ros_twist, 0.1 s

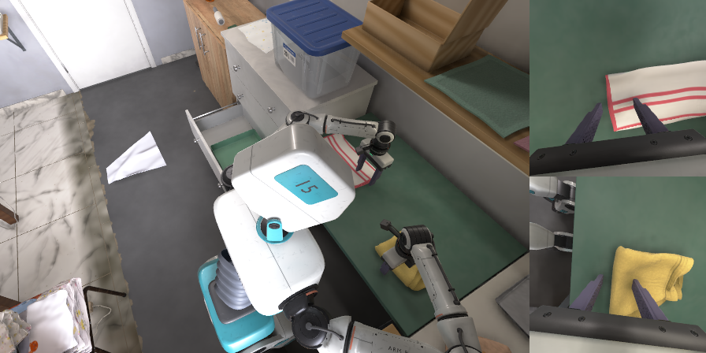R 424 -182 456, 10 0 -99, 99 4 10, 67. L 565 159 471, -1 3 -100, -3 100 3, 72. Base. Camera -81 -307 1452, 23 54 -81, 90 -44 -4

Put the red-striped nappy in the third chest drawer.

right_twist: {linear: {x: 0.000, y: 0.000, z: 0.000}, angular: {x: 0.00, y: 0.00, z: 0.00}}
right_gripper: {position: 0.067}
left_twist: {linear: {x: 0.003, y: -0.004, z: -0.040}, angular: {x: -0.01, y: -0.04, z: 0.03}}
left_gripper: {position: 0.072}
cmd_vel: {linear: {x: 0.000, y: 0.000}, angular: {z: 0.00}}
